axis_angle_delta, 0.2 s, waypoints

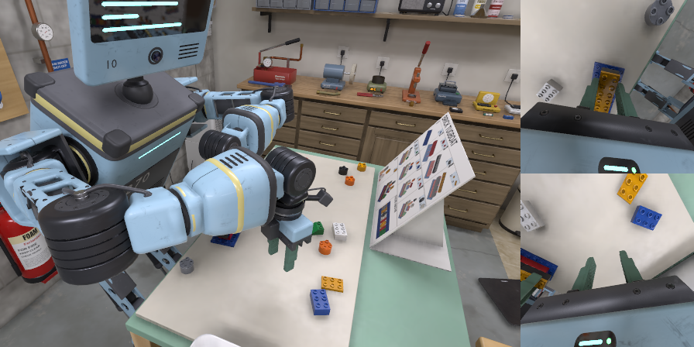R 548 -127 97, 0 -1 -100, 82 -57 1, 44. L 373 -49 70, 1 0 -100, -99 -12 -1, 31. Base. Camera 661 -563 571, -30 80 -52, 93 37 3

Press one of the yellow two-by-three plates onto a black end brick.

right position: 0.1 0.0 0.0; rotation: 0.62 0.78 0.03 0.1
left position: -0.1 0.0 -0.7; rotation: 0.28 0.95 -0.14 0.6; gripper: 0.0
base: 0.0 0.0 0.0
